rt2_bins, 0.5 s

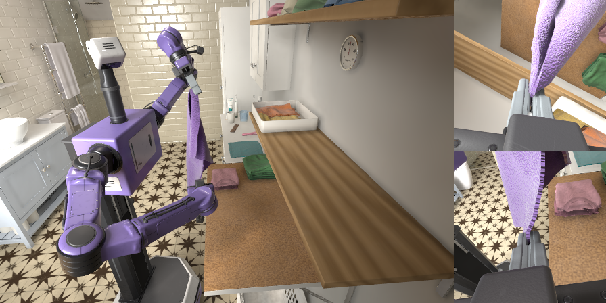R 370 -73 1079, -31 86 -39, 94 34 -1, 3. L 364 62 1432, 48 -24 -84, -21 90 -37, 7. Base. Camera 597 -817 1647, -12 87 -47, 99 12 -3

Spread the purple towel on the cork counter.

0 135 112 135 117 124 95 254 141 134 126 126 150 176 243 128 128 128
